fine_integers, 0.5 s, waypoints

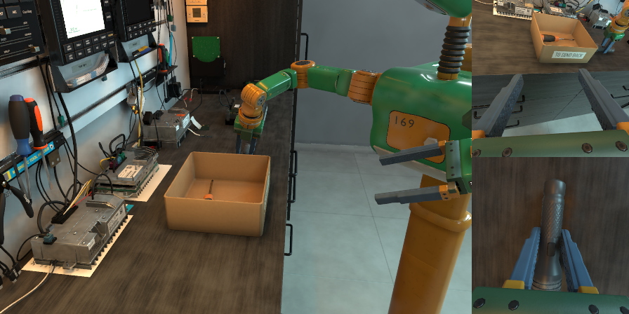R 241 -468 23, -12 -35 -93, -69 70 -18, 28. L 338 65 204, 34 -83 -43, -79 -51 35, 80. Camera 876 368 519, -53 -73 -43, -81 59 -1
24128,-46764,2263,10411,-26713,4215,2843,33812,6468,20392,20003,-8193,9587,8000

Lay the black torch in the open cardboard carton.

24143,-46661,7112,10598,-26661,4234,121,33817,6508,20387,19989,-8190,9601,8000
